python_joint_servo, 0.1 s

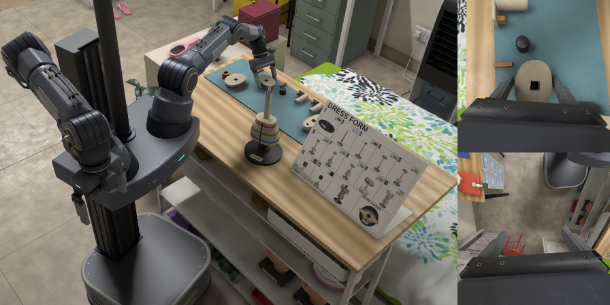R joints 19 -6 2 93 -19 87 -18, 322 -398 433, 0 0 -100, 0 100 0, 110. L joints 94 67 -5 32 34 79 51, 103 769 30, 46 -19 -87, -38 -93 0, 80. Torso joints 582. Base. Camera 980 -887 1320, -40 62 -68, 83 56 3
right.servo_j([0.338, -0.109, 0.030, 1.627, -0.329, 1.518, -0.307])
right.gripper.move(0.110)
left.servo_j([1.642, 1.165, -0.095, 0.555, 0.591, 1.376, 0.889])
left.gripper.move(0.080)
torso.move(0.582)
base.move(0.000, 0.000, 0.000)

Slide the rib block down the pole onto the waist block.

left.gripper.move(0.060)
